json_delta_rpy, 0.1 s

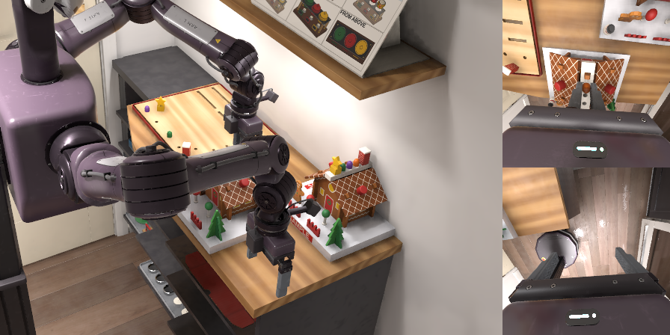R 363 -401 191, 0 0 -100, 0 -100 0, 110. L 522 12 170, -4 -1 -100, 7 -100 1, 14. Base. Camera -181 -1216 1169, 42 69 -59, 88 -48 6

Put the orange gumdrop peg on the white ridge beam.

{"left": {"grip": 0.24}}
